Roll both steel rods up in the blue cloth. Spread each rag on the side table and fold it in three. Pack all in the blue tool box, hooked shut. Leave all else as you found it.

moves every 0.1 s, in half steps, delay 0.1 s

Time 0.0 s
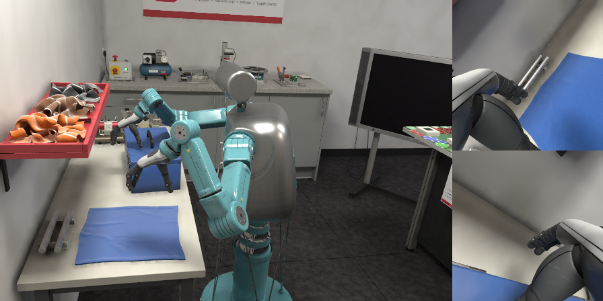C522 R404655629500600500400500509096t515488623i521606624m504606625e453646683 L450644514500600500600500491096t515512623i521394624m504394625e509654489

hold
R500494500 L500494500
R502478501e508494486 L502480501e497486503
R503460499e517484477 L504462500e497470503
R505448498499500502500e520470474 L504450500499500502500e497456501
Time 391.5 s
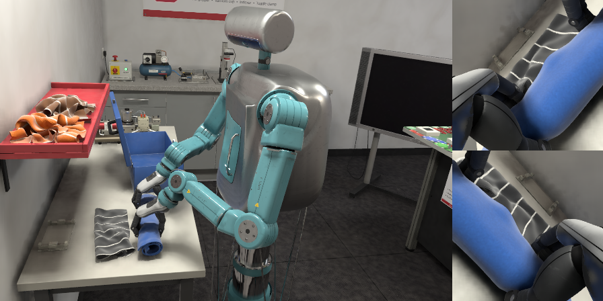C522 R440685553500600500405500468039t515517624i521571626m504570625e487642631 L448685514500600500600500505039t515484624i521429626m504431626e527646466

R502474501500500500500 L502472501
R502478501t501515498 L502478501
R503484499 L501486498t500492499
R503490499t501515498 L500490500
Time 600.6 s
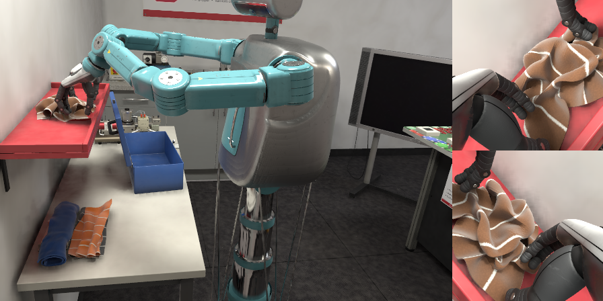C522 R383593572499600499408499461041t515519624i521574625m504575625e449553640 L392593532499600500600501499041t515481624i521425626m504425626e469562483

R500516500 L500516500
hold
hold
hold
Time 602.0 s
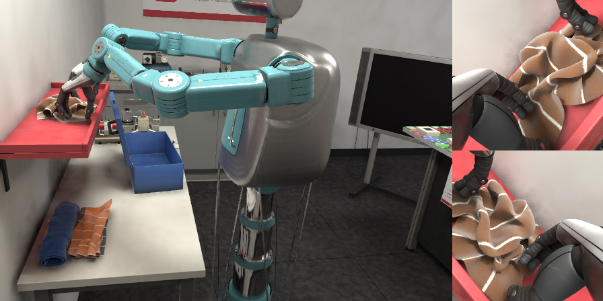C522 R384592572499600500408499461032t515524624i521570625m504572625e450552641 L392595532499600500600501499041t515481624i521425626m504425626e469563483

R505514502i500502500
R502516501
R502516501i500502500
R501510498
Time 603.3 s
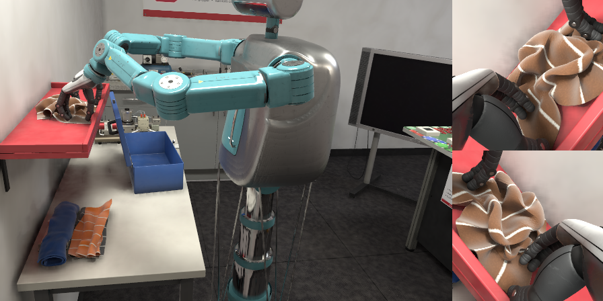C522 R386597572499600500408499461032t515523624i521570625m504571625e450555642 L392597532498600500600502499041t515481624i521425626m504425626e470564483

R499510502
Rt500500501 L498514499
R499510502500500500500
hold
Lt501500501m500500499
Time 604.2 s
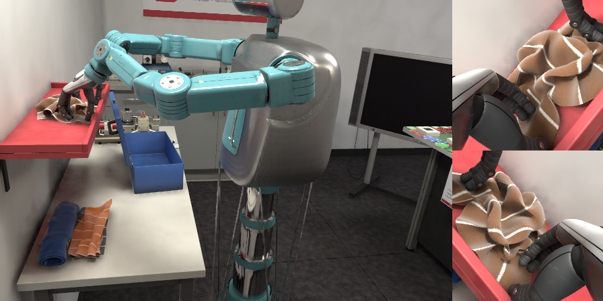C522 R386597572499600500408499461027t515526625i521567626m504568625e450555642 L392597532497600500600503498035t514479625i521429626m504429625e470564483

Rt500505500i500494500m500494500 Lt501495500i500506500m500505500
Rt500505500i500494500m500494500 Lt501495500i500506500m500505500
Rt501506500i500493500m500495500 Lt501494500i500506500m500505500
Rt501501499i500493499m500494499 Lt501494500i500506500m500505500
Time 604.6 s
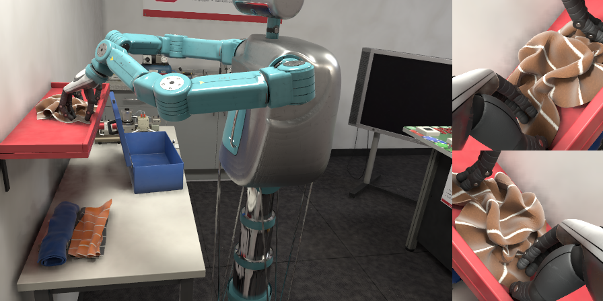C522 R386597572499600500408499461018t514529625i521562626m504562626e450555642 L392597532496600500600504498027t514477625i521436626m504435625e470565482

Ri500492499m500494499 Lt501494500i500506500m500505500
R497512501i500493499m500495500 L496512498t501499500i500507500m500505500
Ri500494500m500496500 Li500507500m500505500
Ri500494499m500496500 Li500507500m500505500
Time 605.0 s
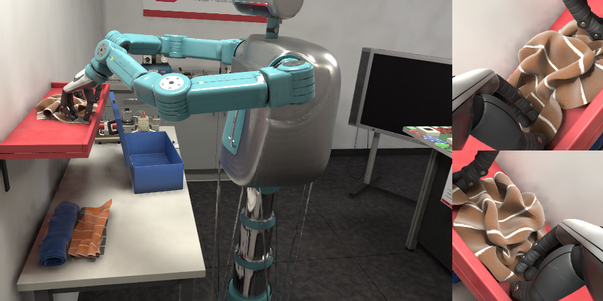C522 R386597572498600500408498461010t515529624i521554626m505555625e450555642 L392596532496600500600504498018t515475625i521443626m504441626e470565482

R499512502i500494499m500495500 Li500508499m500506500
Ri500494498 Li500508498m500506500
Ri500496499m500496500 Lm500506500
Ri500499499 Lm500506500
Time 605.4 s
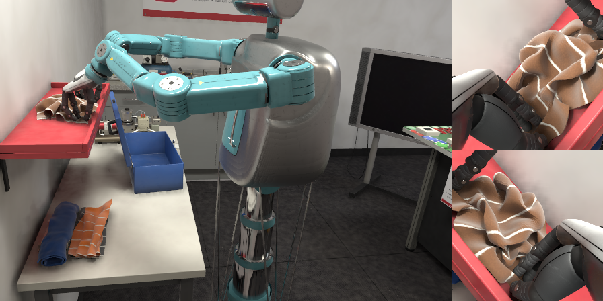C522 R386597572498600500408498461004t515530624i521548625m505550625e450555642 L392596532496600500600504498011t515475625i521451625m504447626e470565482

Rt501504500i499499500m500501500 Lt500495499m500501499
Rt501509498i499495498m500499499 Lt501490498i499504498m500502498
Rt502516496i499492496m500497498 Lt501483496i499508496m501504497
Rt503522492i498486493m500493496 Lt502476493i498513494m501507497
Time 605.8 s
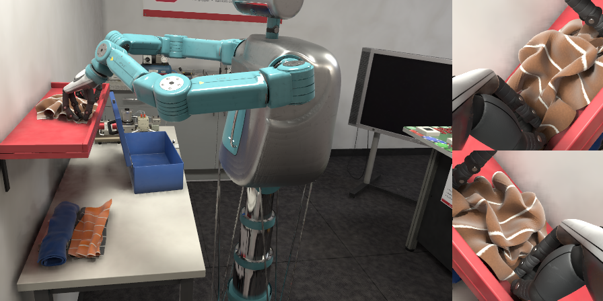C522 R386597572499600500408499461001t515532624i521547624m505549624e450555642 L392597532496600500600504498004t515472624i521454624m504450625e470565482

Rt502522492 Lt502476493i498513494m501507497
Lt502478493
Rm501494497 Lt502477492m500505498
Rt502522492m501493497 Lm500506498
Lt502477492
Lt502476491
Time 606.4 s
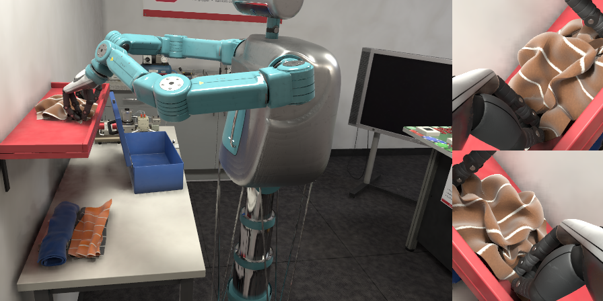C522 R386597572499600500408499461000t515533623i522547624m504548624e450555642 L392597532496600500600504498000t515468624i521456624m505455624e470565482

Ri497485493
R497508501 L496508498m500505497
R497498501t502523492m501493497 L496500498499500497500
R497486501 L497488497
R497470501498500499500 L500472496502500496500
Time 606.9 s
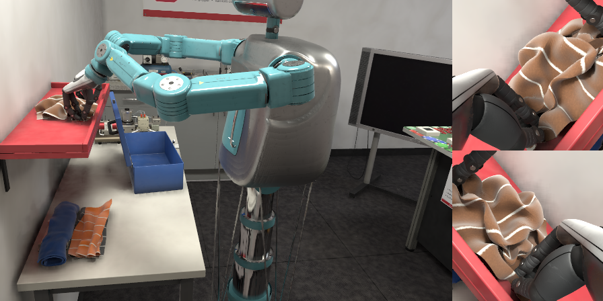C522 R386597572499600500408499461000t515533624i520546624m504547625e450555642 L392597532497600500600503498000t515467624i522455624m506456624e470565482

R500458500497502501500 L501460492
R501452498498502504500m499493496 L505452485500500500500i497513493
R502450496498504505500 L506452476498498504500
R501452492498504505500 L507452468499498506500
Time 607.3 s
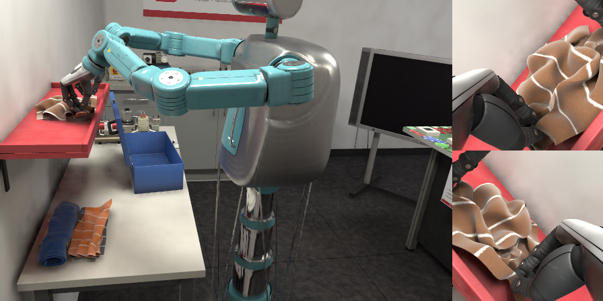C522 R386589572498600499408498462000t515533624i520546624m505547625e450552642 L392589530498600500600502498000t514466624i522455624m506459622e469561481

R501452492498504505500t503524491 L509454465499498506500
R502454490498504505500 L509452465499496506500i497514493
R504452491499504506500 L509452469499496506500
R504452491499504508500 L511454470501496507500
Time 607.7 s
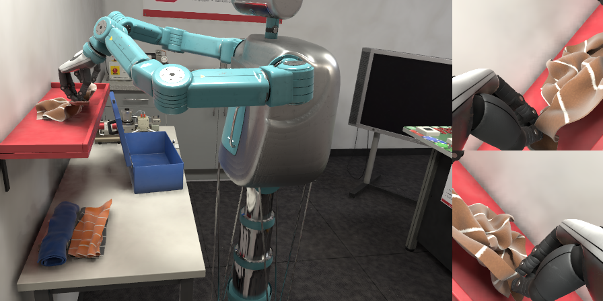C522 R386579571494600497407493465000t515534624i520546624m504545624e450549641 L394579523493600500600507500000t514465623i522454624m506458622e470558475

R505454489497506507500e502472496 L513454471501496507500
R506454485497506507500e501474494 L515452472499496508500e508478471
R509454484497506507500 L514454473499496508500
R508460486498504505500 L512462477
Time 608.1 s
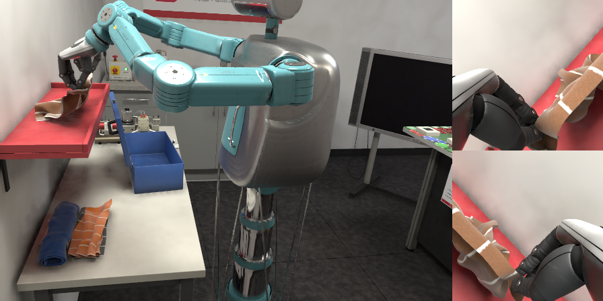C522 R387569568488599496406487468000t515534624i520546624m504545624e450544640 L396569517487599499599513503000t514465623i521454624m506458622e472554469

R507470490498504504500 L510472483500498504500
R502480495500502504500 L506478487
R502488495 L503486493499498502500
R502494496 L502494496
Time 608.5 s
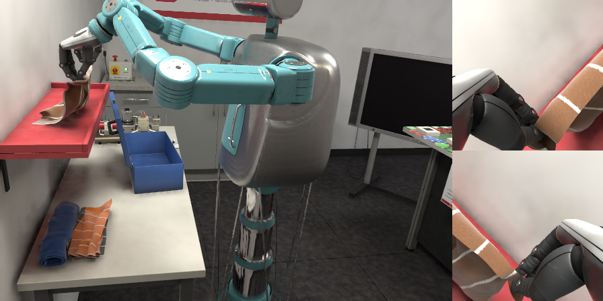C522 R388562566484599495406484471000t515534624i520546624m504545624e450541638 L398562513484599499599516505000t514465623i521454624m506458622e473552465

hold
hold
L500500500
hold
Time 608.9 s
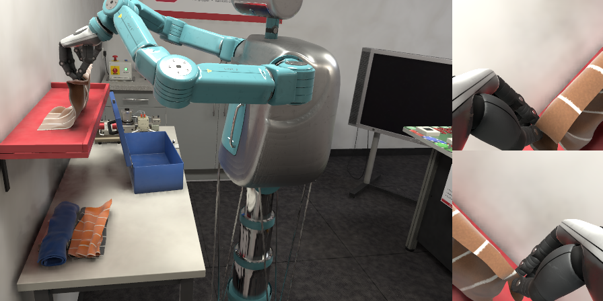C522 R388561565484599495406483471000t515534624i520546624m504545624e449541638 L398561513483599499598517505000t514464623i521454624m506458622e473551465

hold
hold
hold
hold
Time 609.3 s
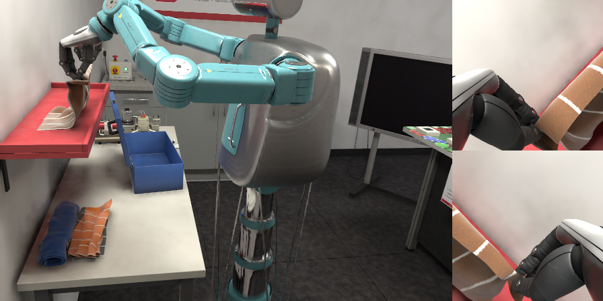C522 R388561565484599495406483471000t515534624i520546624m504545624e449541638 L398561513483599499598517505000t514464623i521454624m506458622e473551465

hold
hold
hold
hold
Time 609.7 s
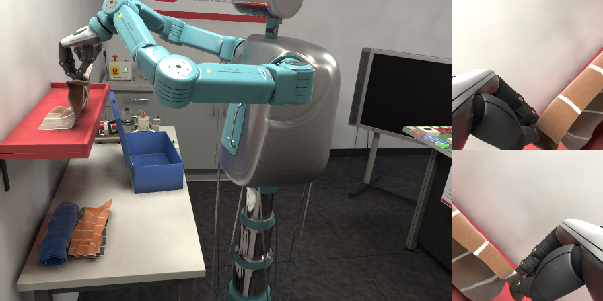C522 R388561565484599495406483471000t515534624i520546624m504545624e449541638 L398561513483599499598517505000t514464623i522453624m506458622e473551465

hold
hold
hold
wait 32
R504488491498502504500 L504488491501500503500
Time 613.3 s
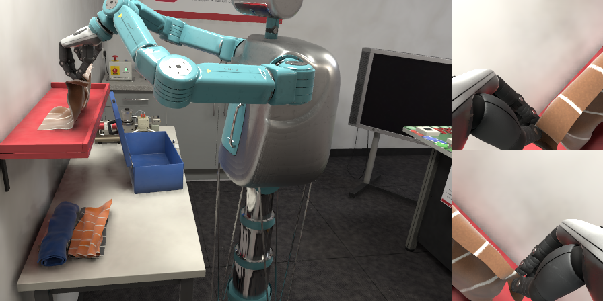C522 R388561565484599495406483471000t515534624i520546624m504545624e449541638 L398561513484599499598517505000t514464623i522453625m506458622e473551465

R508474482498504505500 L508472482499498506500
R516458470497504507500 L516458470500496509500
R525450463498504510500 L524450465500496511500
R538446464497506512500 L536448468499494513500
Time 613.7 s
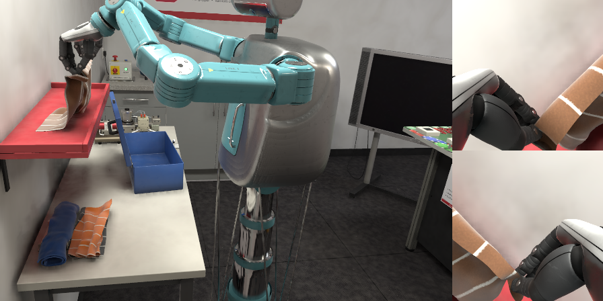C522 R390556562481598494406480473000t515534624i520546624m504545624e449538636 L400556509480598499598520507000t514464623i522453625m506458622e474550462

R548448471496506514500 L547448473498494514500
R560450478496504514500e508468497 L562450479498494514500
R573454484496504514500 L573454484499494513500
R577468488496504514500 L579468489499496513500e522490464
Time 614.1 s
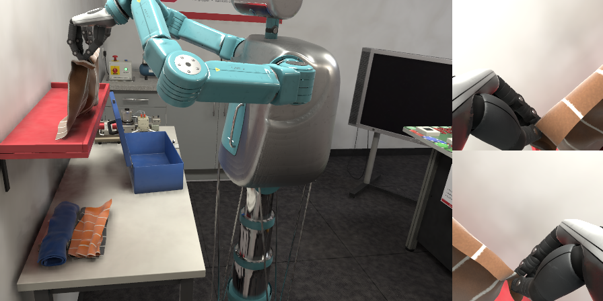C522 R399545555471595492407470477000t515534624i520546624m504545624e449532633 L409545503469595497595531510000t514463623i522453625m506458622e478547454

R578484491497502512500 L578484491500496511500e529484460
R577510499499502508500 L577510499499496506500e534476458
R574538506500504504500 L573536508498496504500e532480462
R566556514 L566556514499496502500e529480469
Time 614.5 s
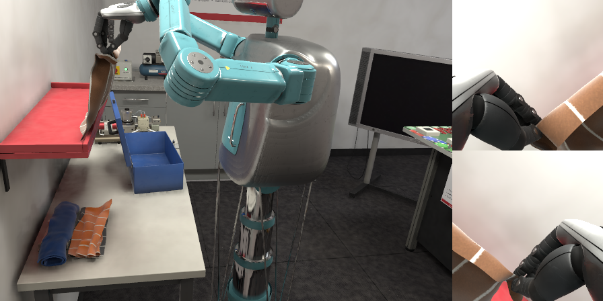C522 R415542554462592491410461480000t515534624i520546624m504544623e451529633 L425542501461592495591539513000t514464623i522453625m506458622e484544446

R556568516499502502500 L558568517499496502500e525476478
R540574513 L542576514e515494487
R524576510500502500500 L525576509500498500500
R513578506501502498500 L513578506501498498500
